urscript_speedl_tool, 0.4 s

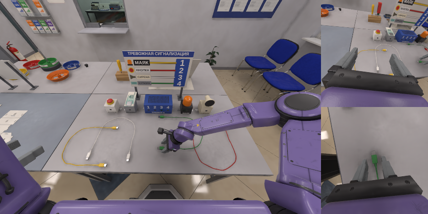R 20 609 231, -44 90 0, 1 0 100, 40. L -472 377 139, 18 43 89, 98 1 -20, 94. Base. Head 0 49. Camera 1457, 0 75 66, 100 0 0

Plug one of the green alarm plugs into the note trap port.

speedl(in_tool([0.001, 0.000, 0.021, 0.00, 0.00, 0.00]), a=5) # right
rq_move(146) # right
speedl(in_tool([0.000, 0.000, 0.000, 0.00, 0.00, 0.00]), a=5) # left
rq_move(0) # left
set_base([0.000, 0.000, 0.000])
set_head([0.00, 0.00])
